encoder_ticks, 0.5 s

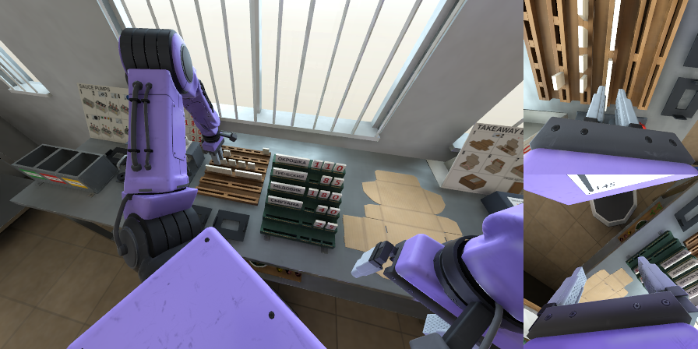R joints 128 40 96 131 95 114 -124, 258 -75 381, 0 0 -100, 0 100 0, 94. L joints 144 30 -38 99 16 -43 77, 373 573 119, 0 -2 -100, -89 -46 1, 22. Torso joints 784. Base. Head 43 51. Camera 106 53 694, 46 43 -78, 68 -73 0
3508,2502,3143,3535,3128,3342,640,94,3686,2390,1616,3170,2231,1564,2929,22,784,0,0,2048,2539,2630

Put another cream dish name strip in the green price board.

3508,2501,3142,3535,3128,3343,639,94,3617,2425,1641,3130,2238,1603,2937,22,784,0,0,2048,2539,2629
